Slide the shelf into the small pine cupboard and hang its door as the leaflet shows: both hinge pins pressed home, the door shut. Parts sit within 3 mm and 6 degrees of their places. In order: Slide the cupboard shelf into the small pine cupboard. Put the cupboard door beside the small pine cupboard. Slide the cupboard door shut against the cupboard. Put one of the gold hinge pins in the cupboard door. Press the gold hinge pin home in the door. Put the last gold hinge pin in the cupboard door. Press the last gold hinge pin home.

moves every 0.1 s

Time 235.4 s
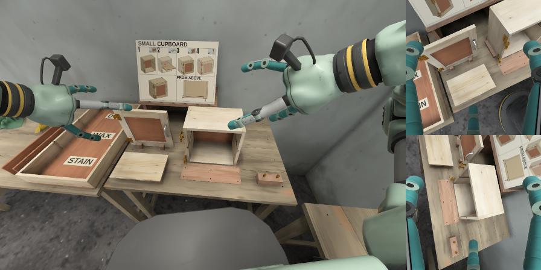C546 R529550321449567554564488576142t500418647i571541647m429541647e613551309 L431566333531565569595472484142t500582647i571459647m429459647e360562261 E494545

R501499499 L501499499
B499501496
B495504487
B489507472
B484511458
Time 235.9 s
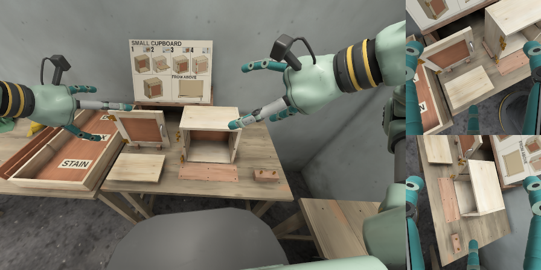C547 R530551320449567553564488576142t500418647i571541647m429541647e612550310 L431566333531566569595472484142t500582647i571459647m429459647e360562259 E494545

R499497494 L499497495 B479515445
B476519436
B473521427
B471522422
B470523419
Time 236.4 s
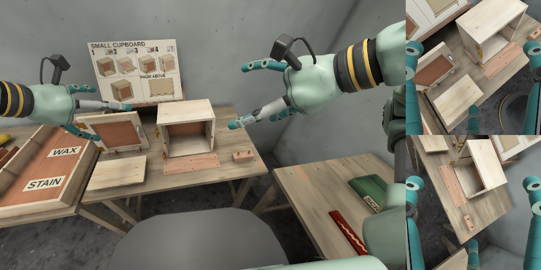C546 R529550321448567554564488576142t500418647i571541647m429541647e611550314 L430566333531566569595472484142t500582647i571459647m429459647e360562259 E494545

B470523419
B472522422
B474520428
B477518436
B480515446
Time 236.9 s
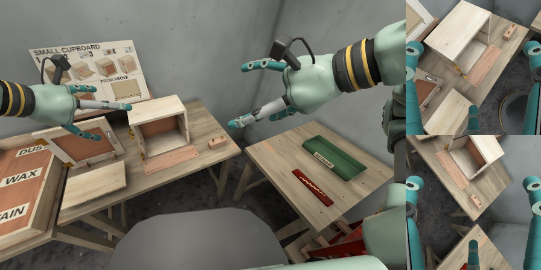C546 R529550321448567554564488576142t500418647i571541647m429541647e612551313 L430566334531565569595472484142t500582647i571459647m429459647e360562261 E494545

B484511459
B489507473
hold
hold
hold
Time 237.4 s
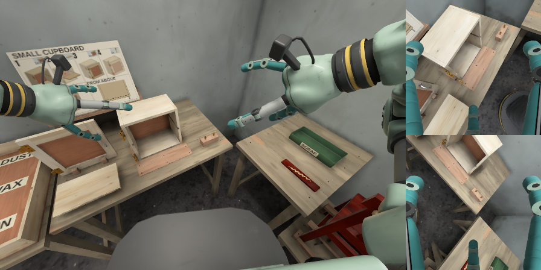C546 R529550321449567554564488576142t500418647i571541647m429541647e613551310 L430566334531566569595472484142t500582647i571459647m429459647e361562262 E494545

hold
L501498497
hold
hold
hold
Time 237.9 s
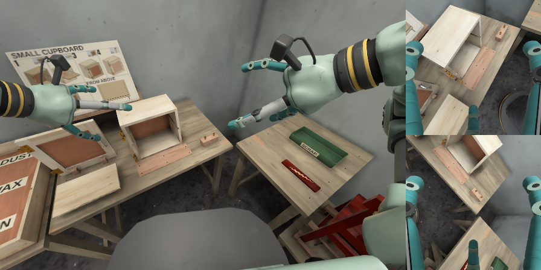C546 R529550321449567554564488576142t500418647i571541647m429541647e613550309 L431565333531565569595472484142t500582647i571459647m429459647e360562262 E494545

hold
hold
hold
hold
hold
E507500
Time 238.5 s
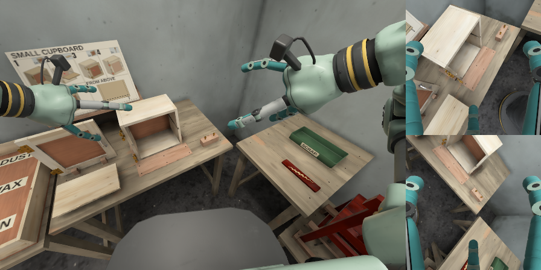C546 R529550321449567554564488576142t500418647i571541647m429541647e613550309 L431566333531566569595472484142t500582647i571459647m429459647e360562261 E494545

E529500
E560500
E585500
E590500
E571500
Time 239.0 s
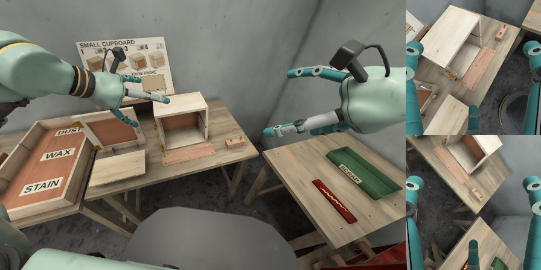C546 R553550309465567566582488556142t500418647i571541647m429541647e630550275 L461566349548566558587472459142t500582647i571459647m429459647e374562299 E510545

hold
hold
hold
hold
hold
hold
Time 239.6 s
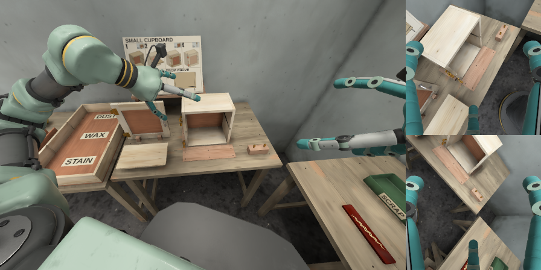C546 R564550301475567570589488543142t500418647i571541647m429541647e635550256 L479566353557566550580472447142t500582647i571459647m429459647e386562316 E519545

hold
Le499495499
Le495489496
Re500501500 Le493483493
Re500501500 Le492480491
Le493479491
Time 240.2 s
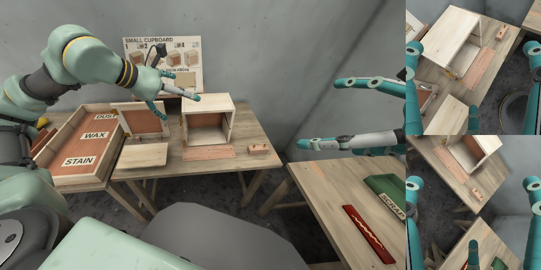C546 R564550301475567570589488543142t500418647i571541647m429541647e635551256 L479566353556565550580472447142t500582647i571459647m429459647e384557314 E519545

Le493480491
Le494482492
Le495481492
Le497482493
Le497482493
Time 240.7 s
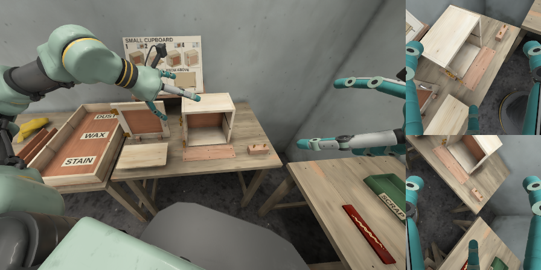C546 R564550301475567570589488543142t500418647i571541647m429541647e635551256 L479566353556566550580472447142t500582647i571459647m429459647e381549310 E519545

Le497483493
Le498482493
Le498482493
Le499481493
Le499482493
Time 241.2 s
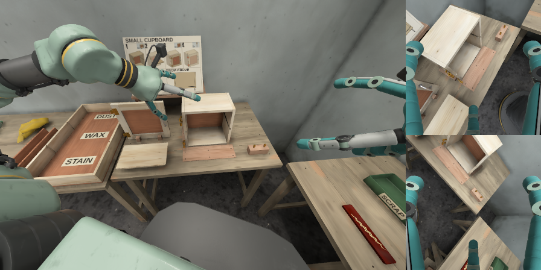C546 R564550301475567570589488543142t500418647i571541647m429541647e635550256 L479566353557566550580472447142t500582647i571459647m429459647e379542307 E519545

Le501482494
Le501482494
Le501480493
Le501479492
Le502478492
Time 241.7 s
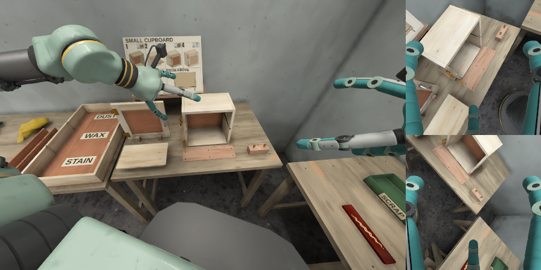C546 R564550301475567570589488543142t500418647i571541647m429541647e635551256 L479566353557565550580472447142t500582647i571459647m429459647e379534304 E519545

Le503478492
hold
Le503488497
hold
hold
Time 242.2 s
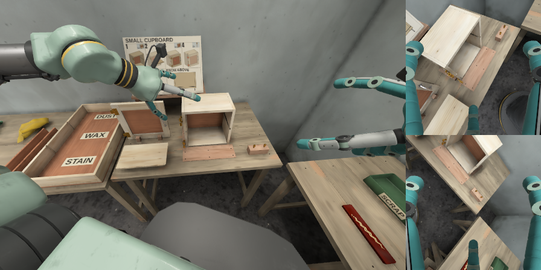C546 R564550301475567570589488543142t500418647i571541647m429541647e635551256 L479566353557565550580472447142t500582647i571459647m429459647e379528301 E519545

hold
hold
L497506500500500495500t500493500i494503500m506503500
L494515502499500490500t500488500i489506500m511506500e486536498
L489526504499499483500t500489500i490506500m510506500e476558491
L486532506498499479500t500491500i491506500m509506500e474567485
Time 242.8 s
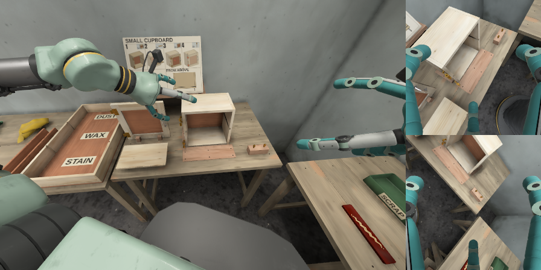C546 R564551301475567570589488543142t500418647i571541647m429541647e635551256 L478570354562561550577465447125t500571647i561465647m439465647e375537300 E519545

L483536507498498476500t500494500i490506500m509506500
L482537506498498475500t500495500i490505500m510506500
L481537504499498475500t500495500i490505500m510505500
L481536501499498475500t500493500i490506500m510505500
L478535498499497475500t500492500i490506500m510505500
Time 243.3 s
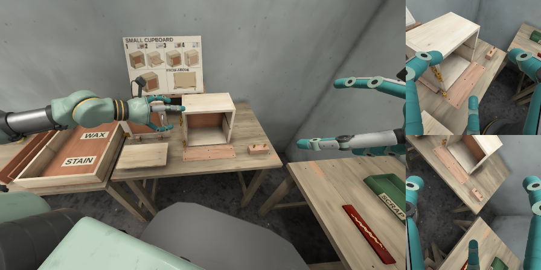C546 R564550301475567570589488543142t500418647i571541647m429541647e636551256 L472584357578537550561439450097t500561647i547473647m453473647e367558289 E519545

L476533496498496476500t500492500i490506500m510506500e489516475
L471530491498495476500t500492500i490506500m510506500e490509475
L467528487498494476500t500491500i490506500m510506500e492503477
L464526484498492476500t500491500i489506500m511506500e494501481
L463525483498490477500t500489500i490506500m510506500e496499487
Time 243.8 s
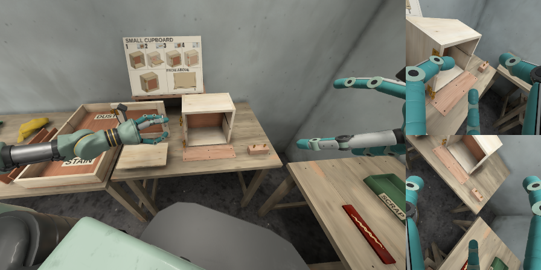C546 R564550301475567570589488543142t500418647i571541647m429541647e636551256 L460597354583511555540419456065t500548647i532482647m468481647e363563278 E519545

L464524485497489478500t500488500i495503500m505503500e498497497
L466523488497487479500t500487500i497502500m504502500e501497507
L469523491496486480500t500495499i496503499m504503499e504500515
L471523494496484481500t500487495i482511492m519511492e507504521
L473524494495483482500t500497499i498501499m502501499
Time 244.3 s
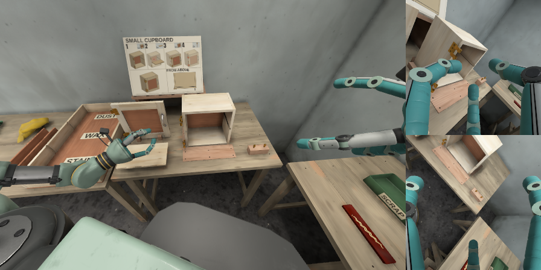C546 R564550301475567570589488543142t500418647i571541647m429541647e636551256 L445607350571491570521408467037t500532645i521488645m479488645e363562279 E519545

L475526494495482484500t500488497i488506495m512507495
L478531491494481486500t500501502i509494503m491495503e513519527
L481535489492480488500t500502502i508495503m492495503e514526526
L483541486491479490500e514533522
L485544483489478492500
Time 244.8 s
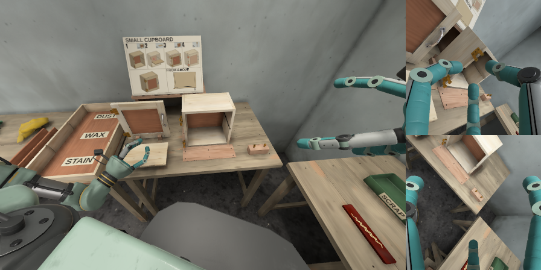C546 R564550301475567570589488543142t500418647i571541647m429541647e636550256 L435620347548487587509402480039t500528646i524486646m477486646e368570290 E519545

L487549480488478495500
L489551478488478496500
L490551478487478497500
L489551478487478497500
L489551479487478497500
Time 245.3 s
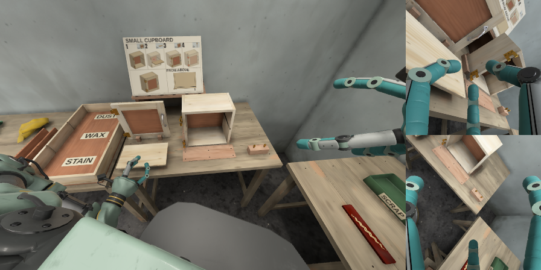C546 R564550301475567570589488543142t500418647i571541647m429541647e636551256 L430642340518501598505400500042t500529647i525485647m475485647e375588294 E519545

L489550482487478497500
L489545494489480497500e517535498
L490538509490484497500
L491525525493489498500
L494513537
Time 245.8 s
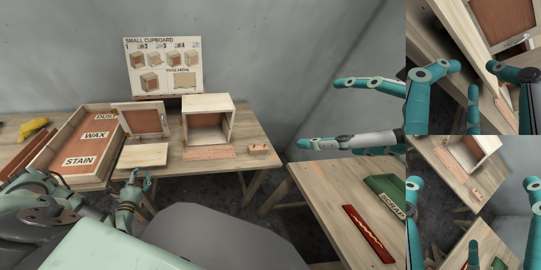C546 R564550301475567570589488543142t500418647i571541647m429541647e636551256 L424660339493516599499401516042t500529647i525485647m475485647e381601294 E519545

L495504544
L496500547
L495499543
L496498537
L497498524
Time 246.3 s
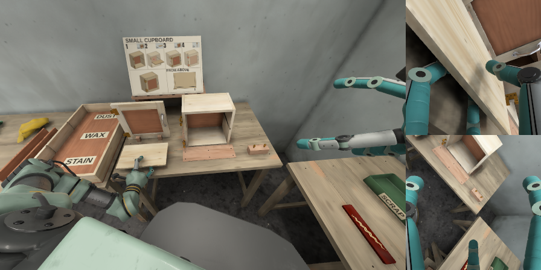C546 R564550301475567570589488543142t500418647i571541647m429541647e635551256 L422662357491517598498402517042t500529647i525485647m475485647e383597300 E519545

L499498512e504496508
hold
hold
hold
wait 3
L500497498
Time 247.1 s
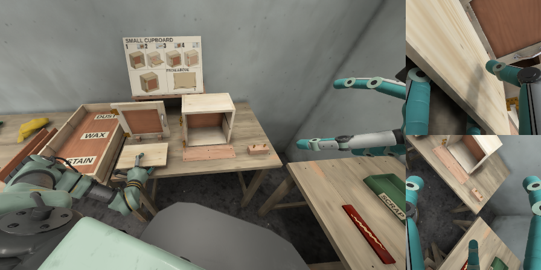C546 R564551301475567570589488543142t500418647i571541647m429541647e636551256 L422662360491518598498402517042t500529647i525485647m475485647e384596302 E519545

hold
hold
hold
hold
Lt500495500i496503500m504503500
hold
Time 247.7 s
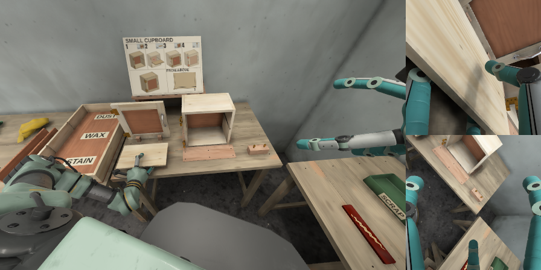C546 R564551301475567570589488543142t500418647i571541647m429541647e636551256 L422662360491518598498402517037t500526647i523487647m477487647e383596301 E519545

Lt500495500i496503500m504503500
Lt500495500i495502500m505503500
Lt500495500i495502500m505502500
Lt500495500i495502500m505502500
Lt500495500i496503500m505503500
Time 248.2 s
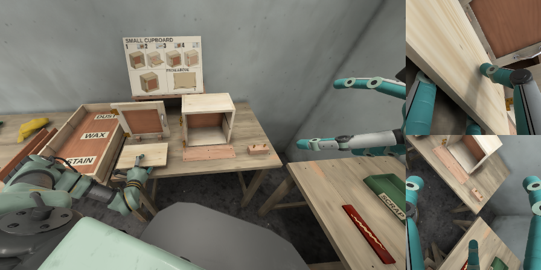C546 R564551301475567570589488543142t500418647i571541647m429541647e636551256 L422662360491518598498402517022t500519647i517490647m484490647e383596301 E519545

Lt500495500i496503500m505503500
Lt500495500i495503500m505503500
Lt500501500i495503500m505504500
Lt500501499i494504499m506504499
Li494505499m506505499
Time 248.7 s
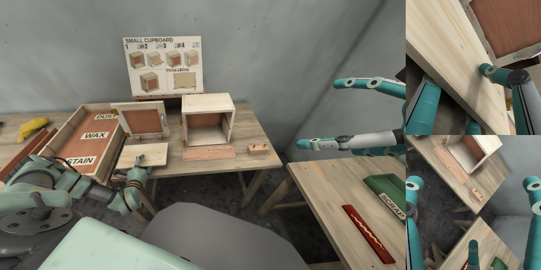C546 R564551301475567570589488543142t500418647i571541647m429541647e636551256 L422662360491518598498402518014t500518647i511492648m489492648e384596301 E519545

Li494505499m507505499
L501498499i494504499m506505499
Li494505499m506505499
Lt500487494i484510489m516511488
Lt500474485i471518473m530519472
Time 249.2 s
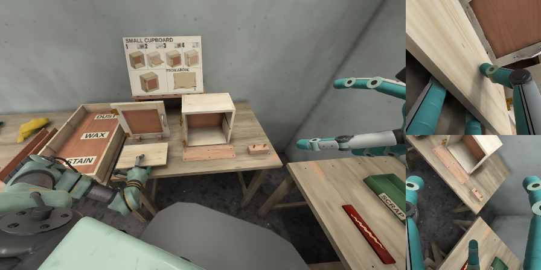C546 R564551301475567570589488543142t500418647i571541647m429541647e636551256 L422662360491518598498402517006t500518646i506495647m494495647e384596301 E519545

Lt500464475i462523455m539524454
L500493498502500500500i463523458m538523456
L500482498505500501500t500466477
L506471497509500501500
L519464498510499501500m537523457
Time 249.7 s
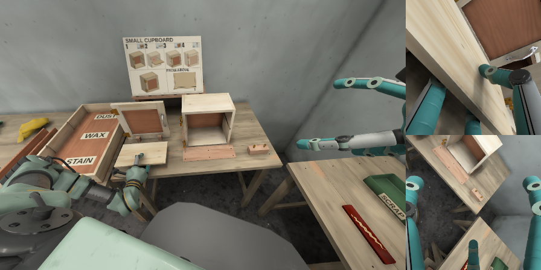C546 R564551301475567570589488543142t500418647i571541647m429541647e636551255 L423656359491512599499401512004t500517645i505495646m495495646e383596301 E519545

L536467497510499501500
L552477497
L563487497e532531515
L568492497e539534517
L570493498e544534517
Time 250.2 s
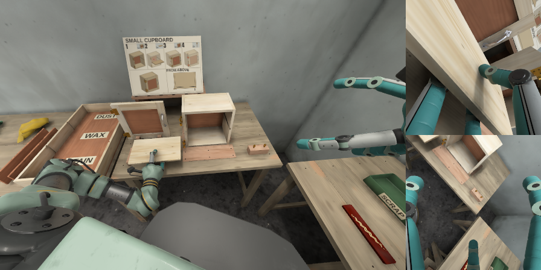C546 R564550301475567570589488543142t500418647i571541647m429541647e635551256 L445648359490505599500400505004t500517645i505495646m495495646e391604304 E519545

L570492498e546534515
L569491499e549532513
L569490500e552529513
L568488502500501500500
L568486504
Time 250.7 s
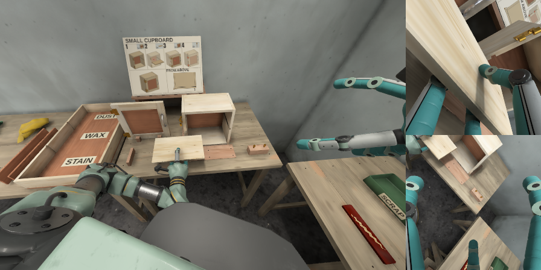C546 R564551301475567570589488543142t500418647i571541647m429541647e635551256 L473646359490505599500400505004t500517645i505495646m495495646e411618309 E519545

L568485505
L568484505
L565485505
L560487506e558506511
L551490507
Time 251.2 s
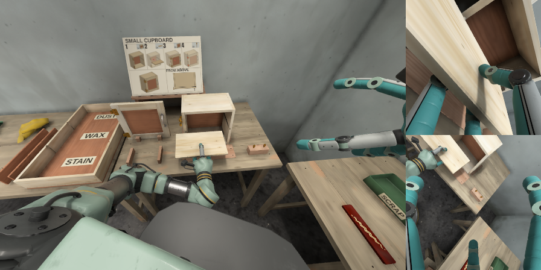C546 R564551301475567570589488543142t500418647i571541647m429541647e635551256 L500640362491505599500400505004t500517645i505495646m495495646e435625313 E519545

L541494508
L529496507
L516498504
hold
hold
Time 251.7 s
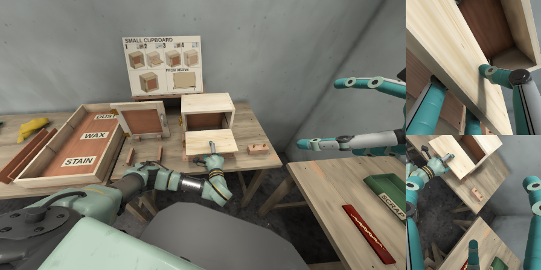C546 R564550301475567570589488543142t500418647i571541647m429541647e635550255 L510639364491505599500400505004t500517645i505495646m495495646e447624315 E519545

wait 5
L498498500
hold
hold
hold
hold
L498499501499500499500
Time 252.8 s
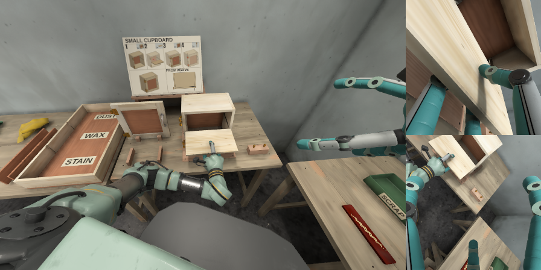C546 R564550301475567570589488543142t500418647i571541647m429541647e635550255 L510639364491505599500400505004t500517645i505495646m495495646e446624315 E519545

L497499503498501498500
L497498505
L498498506498501499500
L498498507
L498498507
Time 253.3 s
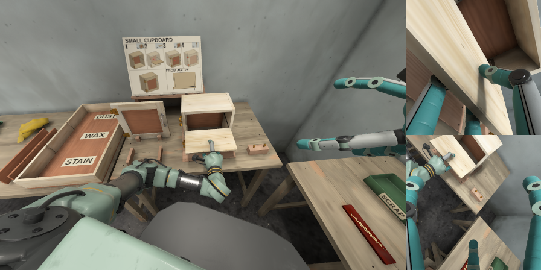C546 R564550301475567570589488543142t500418647i571541647m429541647e635550255 L509639367492508599499400508004t500517645i505495646m495495646e445623317 E519545

L498498505
hold
hold
hold
L498498512
L497498525
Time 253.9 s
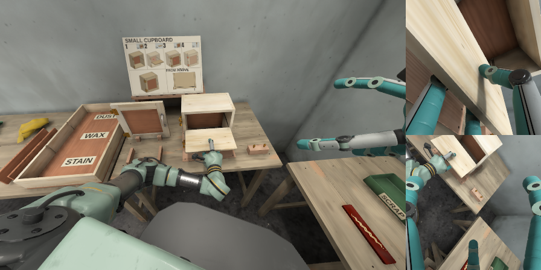C546 R564550301475567570589488543142t500418647i571541647m429541647e635550256 L509640368492508599499400508004t500517645i505495646m496495646e445622318 E519545

L495498538
L495498543e503474522
L495498544e504473522
L495498545
L495498544500500500500
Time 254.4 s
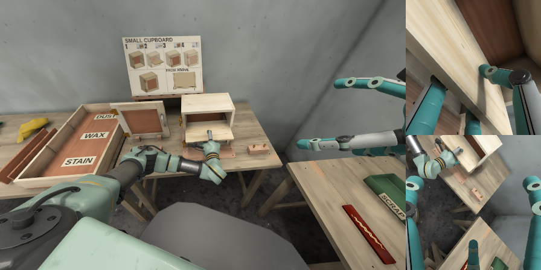C546 R564550301475567570589488543142t500418647i571541647m429541647e635550255 L507640385492508599499400508004t500517645i505496646m496495646e446612325 E519545

L495497544
L495498539
L496498533
L497498524
L498497517
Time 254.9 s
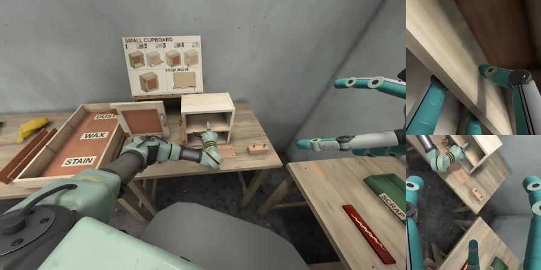C546 R564550300475567570589488543142t500418647i571541647m429541647e635550255 L506639401492508599499400508004t500517645i505496646m496495646e448605330 E519545

L498497510
hold
hold
L499498499
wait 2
Lt500482491i478514483m522514482
Lt500499500i499500500m501500500
Lt500501500i501499500m499499500
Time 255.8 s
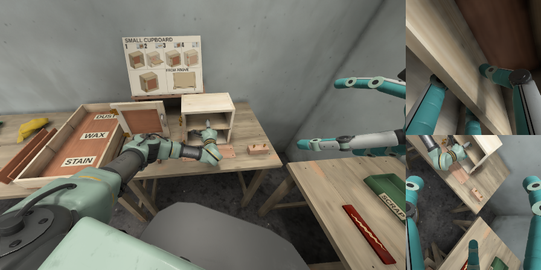C546 R564550300475567570589488543142t500418647i571541647m429541647e635550255 L506639404492508599499400508007t500518646i506494647m494494647e448604331 E519545

Lt500502499i502499499m498499499
Lt500503499i502500499m498500499
Lt500508500i510496499m490496499
Lt500515501i521491500m478490499
Lt500511501i523490499m476490498
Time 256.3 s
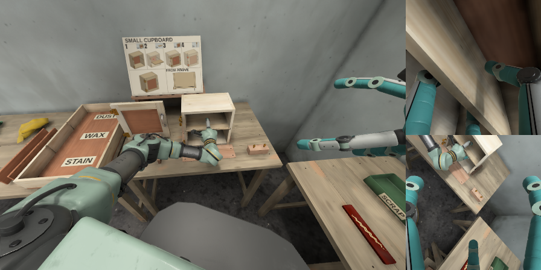C546 R564550300475567570589488543142t500418647i571541647m429541647e635550255 L506639404492508599499400508035t500530646i520488646m480487646e448604331 E519545

Lt500504500i512495500m487494500
Lt500498500i503499501m497499501
L500500492i498501501m503501501
L501499480m503502501
L502499464e496512493
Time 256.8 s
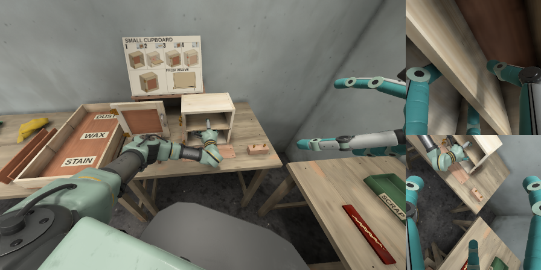C546 R564550301475567570589488543142t500418647i571541647m429541647e635550255 L506639401492508599499400508045t500530646i526485647m474485647e448605330 E519545

L503499453
L501497447499500499500
L495493446496501498500
L486486453491502496500
L475479464486504494500
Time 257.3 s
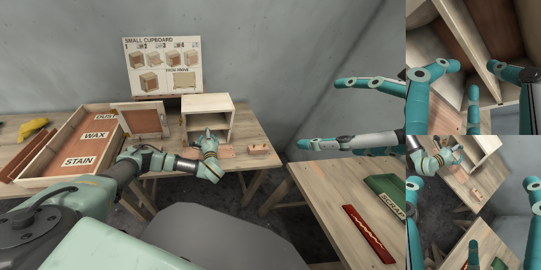C546 R564550301475567570589488543142t500418647i571541647m429541647e635550256 L505637381494515599496401514044t500530646i526485647m474485647e441612325 E519545

L468473474482506493500e450482503
L464470480480507492500e445472505
L463469482479507491500e445466505
L463470483479507491500
L463469485479507491500
